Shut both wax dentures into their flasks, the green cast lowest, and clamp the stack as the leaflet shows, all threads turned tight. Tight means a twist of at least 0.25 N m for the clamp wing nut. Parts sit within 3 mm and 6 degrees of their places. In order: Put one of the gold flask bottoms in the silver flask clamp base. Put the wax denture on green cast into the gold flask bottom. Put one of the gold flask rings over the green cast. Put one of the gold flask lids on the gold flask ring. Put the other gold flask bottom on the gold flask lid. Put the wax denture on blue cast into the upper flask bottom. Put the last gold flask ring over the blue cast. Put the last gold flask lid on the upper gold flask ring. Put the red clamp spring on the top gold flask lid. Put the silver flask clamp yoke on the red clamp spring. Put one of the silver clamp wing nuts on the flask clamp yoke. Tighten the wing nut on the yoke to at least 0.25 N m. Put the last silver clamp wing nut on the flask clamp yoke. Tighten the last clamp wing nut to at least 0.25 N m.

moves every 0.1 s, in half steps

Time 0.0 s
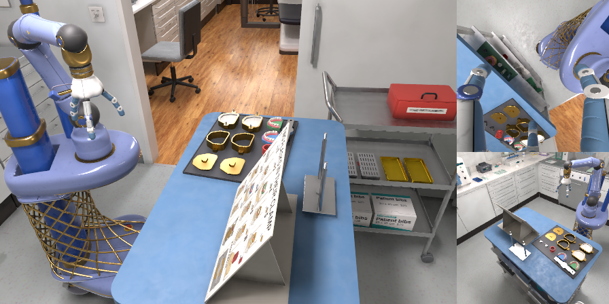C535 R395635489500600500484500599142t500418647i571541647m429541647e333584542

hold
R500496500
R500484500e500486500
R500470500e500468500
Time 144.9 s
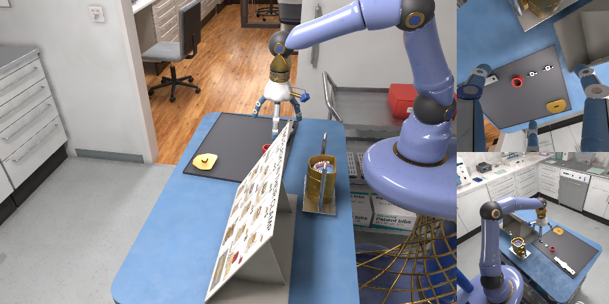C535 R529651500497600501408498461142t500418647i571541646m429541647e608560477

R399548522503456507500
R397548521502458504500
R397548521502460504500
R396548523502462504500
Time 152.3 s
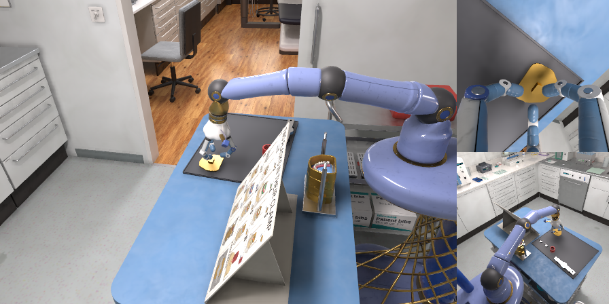C535 R479687508487599504403487520034t500475633i522512633m479513633e566612487

R477536507500508507500
R490532501
R496522500499502502500
R500512500
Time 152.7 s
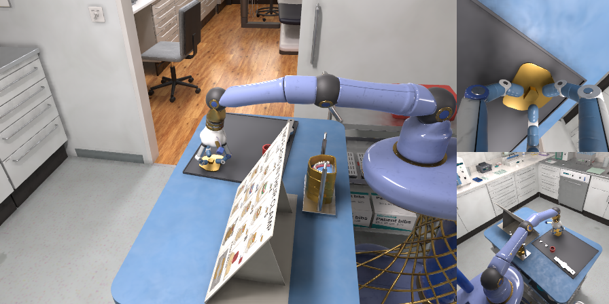C535 R476693509485599504404484524034t500475633i522512633m479513633e565617489

hold
hold
Rt500503501i497499500m502498500
Rt500505501i496498500m504497500
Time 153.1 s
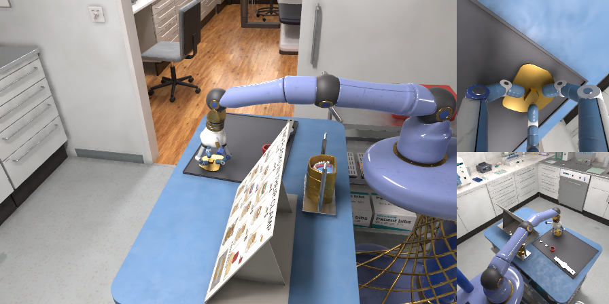C535 R477693509484599503404484524031t500477632i520512633m479512633e565617489

Ri496497500m504497500
R499502502t500501499i497498498m503498498
Rt500505497i492495495m508496495
Rt500508495i488493492m512493492
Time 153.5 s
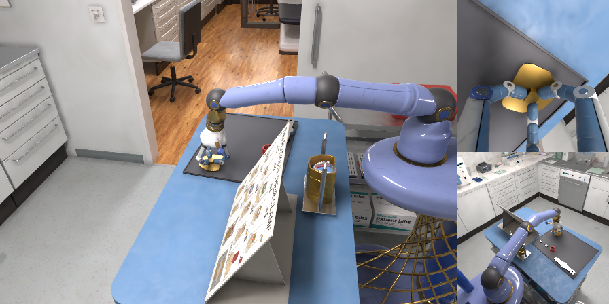C535 R476694509484599504404484524017t500483631i514508630m486508630e565618489

hold
Rt500497503i503502504m497502503
Ri504503504
Rt500496503i505503504m496502503
Rt500498501i503502502m497501502
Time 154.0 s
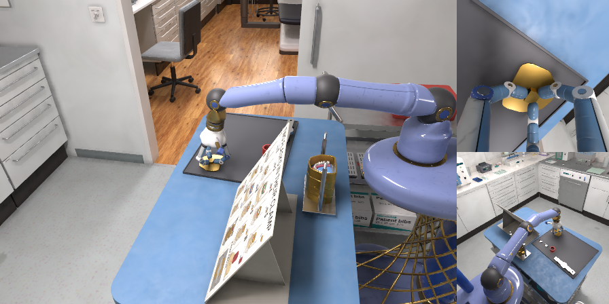C535 R476693509484599504404484524021t500482632i516510633m484510632e565618489

Ri501500500m499500500
Ri499499499m501500500
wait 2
R503500499501500498500
R507502500t500498502
R513502498499500497500
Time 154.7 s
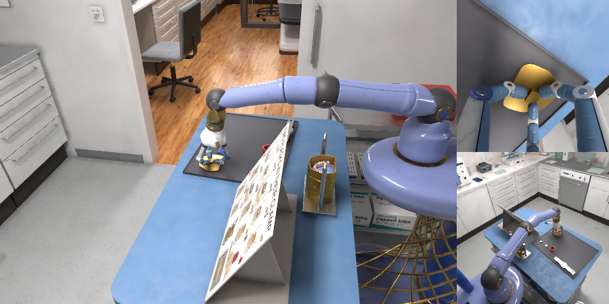C535 R477694509485599504404485524022t500482632i517509633m484510633e565617489

R517502496499500494500
R522504495498500492500e503496488
R529504492496500491500m500498499
R534506490497500489500
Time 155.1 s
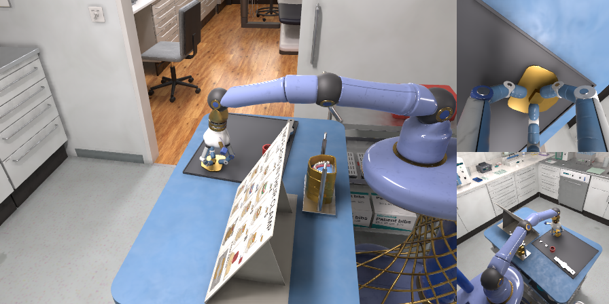C535 R481694508490599502404489524025t500481633i518511633m483512633e565615486

R536506492498500487500m501497499
R533506492497500489500i498498499m502497499
R530504493497502489500m502497499
R526504492498502492500i497498499m503497499
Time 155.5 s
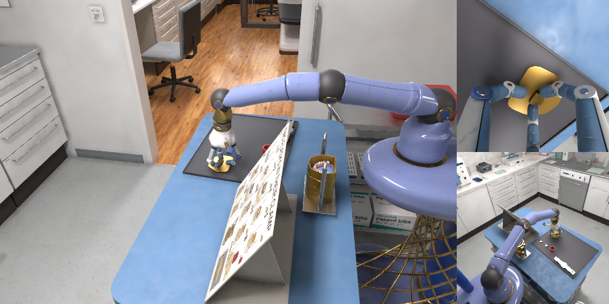C535 R488694506497600501403497525025t500481633i518510633m482510633e566612484

R519504495499500494500t500499501
Rm504497498
R502504501t500499500
Ri496498499
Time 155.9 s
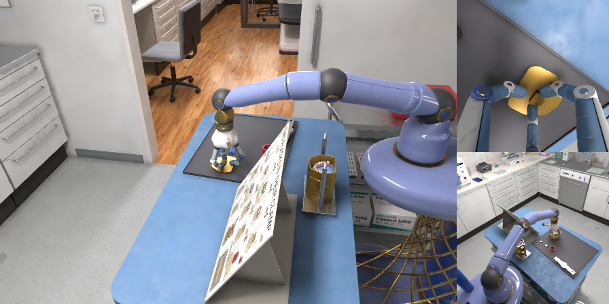C535 R490694506499600500403499525024t500481633i518509633m482510633e567611484

R500506500m505497498
hold
Rt500505500i498500499m502500499
Ri499501500m501501500
hold
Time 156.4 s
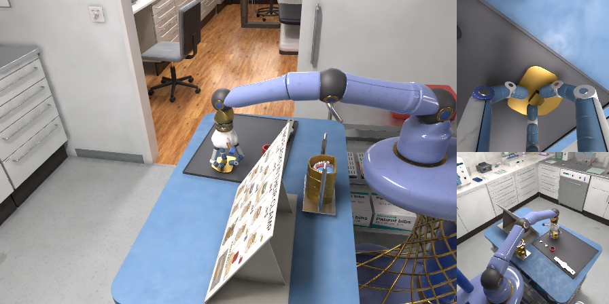C535 R490694506500600500403500525022t500484632i518509632m482510633e567611484

Rt500504500
Rm501500500
Rt500504500
Rt500503500
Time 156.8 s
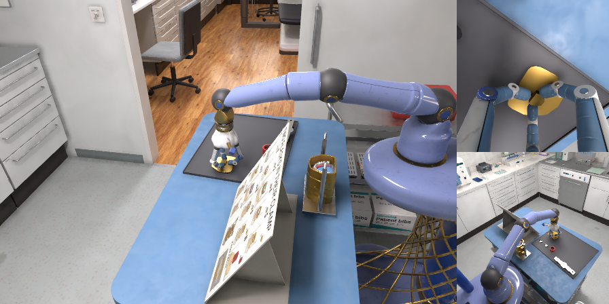C535 R490694506499600500403499525020t500488632i518510632m481510633e567611484

Rt500504500
Rt500504500
Rt500504500
Rt500504500
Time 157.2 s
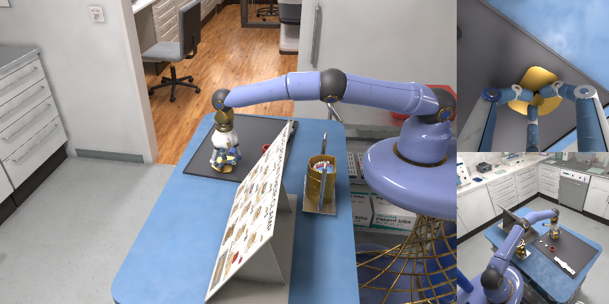C535 R490694506499600500403499525017t500493633i518510632m481510633e567611484

Rt500502498i495498497m505498497
Rt500507494i487493492m513493492
Rt500512489i480489485m520489485
Ri479489485m521489485
Rt500512490
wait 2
R500500500t500507495i489494493m511494493
R500496500t500500499i499500500m501500500
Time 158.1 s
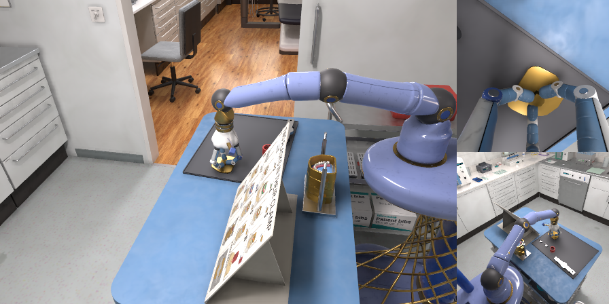C535 R490694506500600500403500525015t500494632i517509632m482509632e567611484

R497496501t500499500i501500500m499500500
R496494502t500498500i501501500m499501500
R493496503500506500500t500498500i502501500m499501500
R491498504500510500500t500497499i502502499m498502499
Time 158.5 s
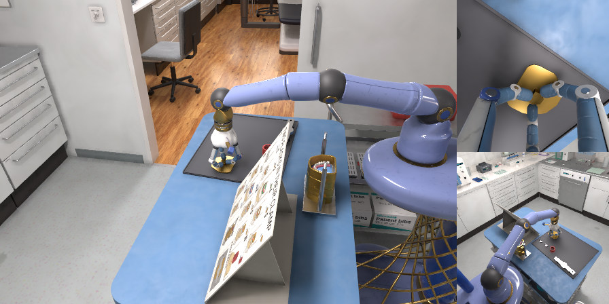C535 R489694506500600500404500527020t500490632i519510632m481510632e566612485

R491502504500508500500t500487501i507504500m493504500
R493504503t500483501i505504500m495503500
R497506501t500485500i503502501m498502501
R500506500t500494500i499500501m502500501
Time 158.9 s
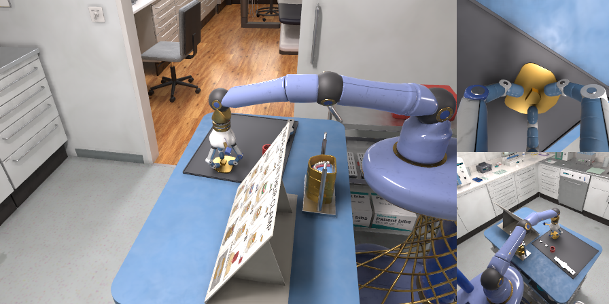C535 R488694507500600500404500530038t500474632i524514632m476514632e566614486

Rt500498500i497499500m503499500
Rt500502500
Rt500505499i497498498m504498498
Rt500511496i490494494m510494494
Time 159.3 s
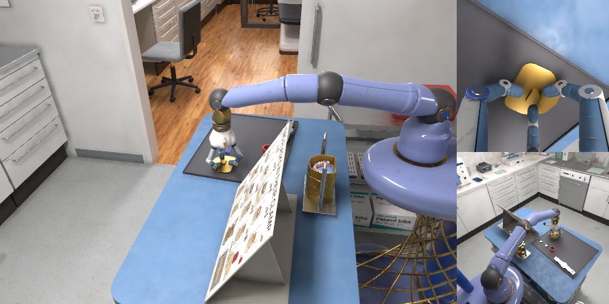C535 R488694507500600500404500530031t500477631i521512631m480512631e566614486

Rt500514493i484491489m516490489
Rt500514493i483490489m517490488
Rt500510496i487492492m513493492
hold
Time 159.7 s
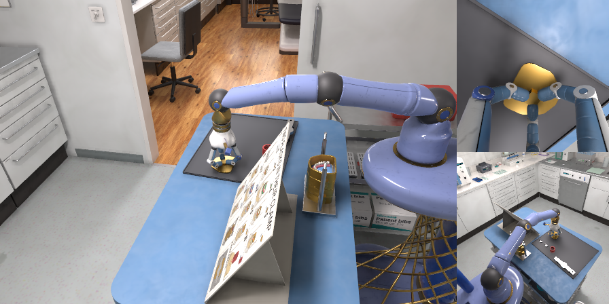C535 R488695507500600500404500530016t500485629i515508628m486508628e566615486

Ri486492491m514493491
Rt500509494
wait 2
R499500502t500505497i493496495m507496495
R499498502t500500501i499500500m501500500
Rt500499500i501500500m499500500
Rt500498500i501501500m498501500
Rt500498499i502501500m498501500
Rt500497500i502502500m498502500
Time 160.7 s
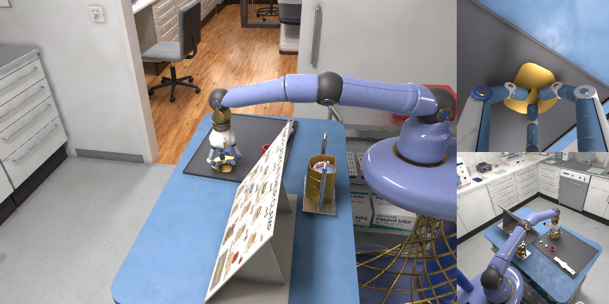C535 R488694507500600500404500530019t500483630i516509629m484508629e566615486

R500498500t500492501i506503501m495503501
Rt500493502i505503502m495503502
Ri504502502m495503502
Rt500498502i502501502m497502502
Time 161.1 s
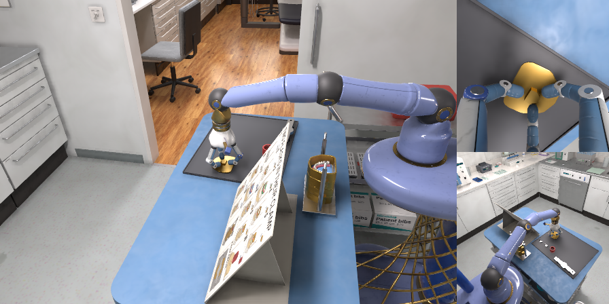C535 R488694507500600500404500530032t500476631i521512631m480512631e566615486

hold
Rt500499501i501501501m499501501
R500502500
R500504500
R500506500
Rt500503501i498499501m502499501
Rt500505501i496498501m504498501
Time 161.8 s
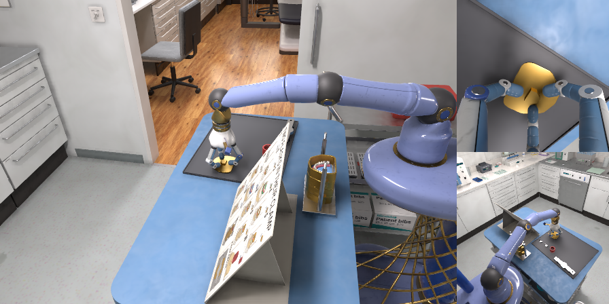C535 R488694507500600500404500529033t500476632i521512632m479513632e566615486

hold
Rt500503500i496498500m504497500
Rt500503500i496498500m504497500
Ri496498500m504497500
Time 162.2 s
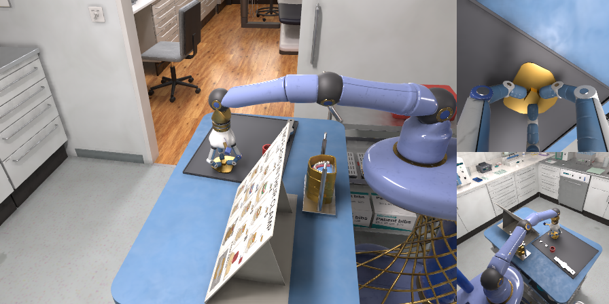C535 R488694507500600500404500529022t500481632i517510632m484509632e565615486

Rt500503501i496498501m504498501
Rt500503501i497498501m504498501
Rt500503501i501500501m504498501
Rt500501499i497498498m503498498
Rt500507495i489494492m511494492
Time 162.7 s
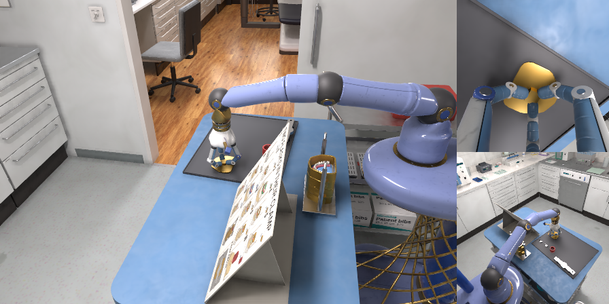C535 R488694507499600500404499530017t500484633i515509633m487508633e566615486

Rt500512491i482489485m517490485
Rt500513491i481489484m519489484
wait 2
R502496501
R502486501
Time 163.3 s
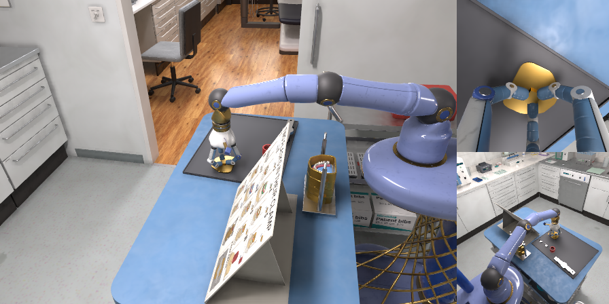C535 R488694507500600500404500530015t500484631i514508632m487507632e566615486

R502468501
R503448499
R504426498
R508408498
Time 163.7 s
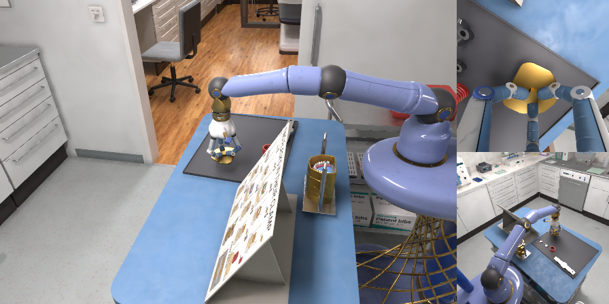C535 R488682507499600500404499529015t500484631i514508632m487507632e567610486

R525404497
R545406492e537418467
R567414487
R579422486500498500500
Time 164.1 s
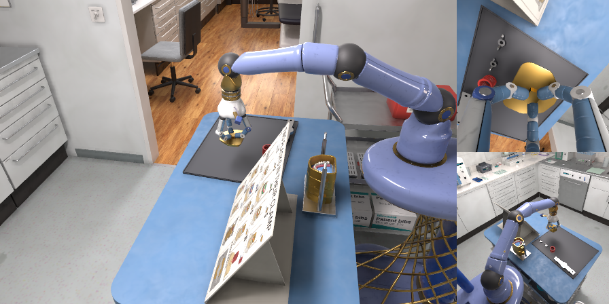C535 R498664505499600500404499529015t500484631i514508632m487507632e575593480

R587430485499496497500
R589432485499496497500
R589434485499496497500
R589434485
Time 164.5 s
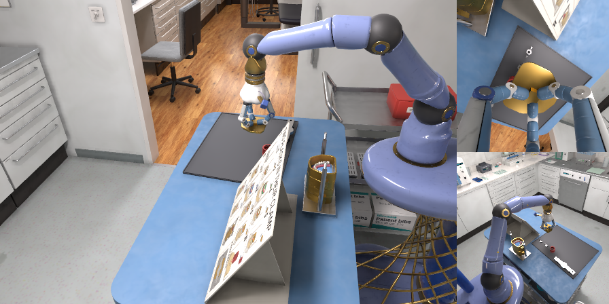C535 R517650501499600500403499526015t500484631i514508632m487507632e591574475

R589438477501496498500e585436484
R588444468501496498500
R588452456499496497500
R586462448499496497500
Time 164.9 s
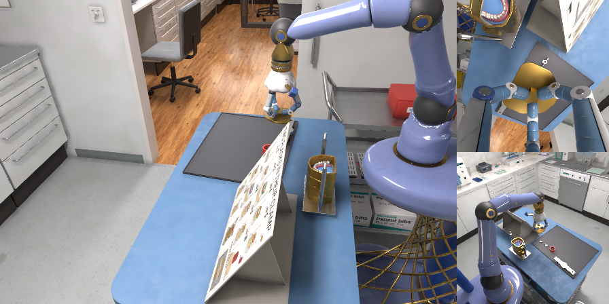C535 R535639494498600500403498524015t500484631i514508632m487507632e610560473

R582474436500494496500
R577484425
R574490419499496497500
R571494419
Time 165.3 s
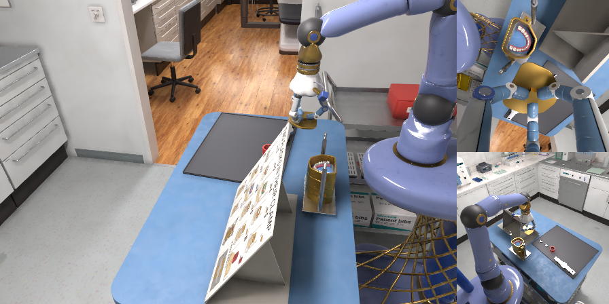C535 R550636478499600500402499520015t500484631i514508632m487507632e628553478

R571504419499498497500
R566520423499498497500
R548554445
R526582469
